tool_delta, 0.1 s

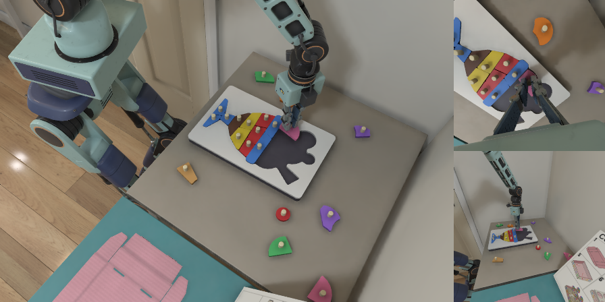R 170 829 593, 0 100 0, 90 0 44, 10. Base. Camera 1634, 0 86 52, 100 0 0

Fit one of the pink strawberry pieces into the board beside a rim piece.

R500500503500500500490 B500500500
